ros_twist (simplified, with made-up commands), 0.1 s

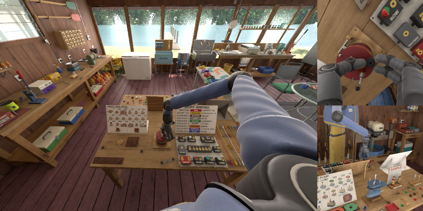R 636 -312 105, 0 -1 -100, -98 -21 0, 20, tips 0 -22 159, 15 20 160, -15 21 160. Base. Camera 137 -40 937, 72 -28 -63, -37 -93 0

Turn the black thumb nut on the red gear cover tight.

twist: {linear: {x: -0.001, y: 0.005, z: -0.002}, angular: {x: 0.00, y: 0.00, z: 1.70}}
gripper: {position: 0.011}
thumb: {thumb_x: 0.000, thumb_y: 0.017, thumb_z: -0.001}
index: {index_x: 0.000, index_y: -0.018, index_z: -0.003}
middle: {middle_x: 0.000, middle_y: -0.016, middle_z: 0.000}
cmd_vel: {linear: {x: 0.000, y: 0.000}, angular: {z: 0.00}}
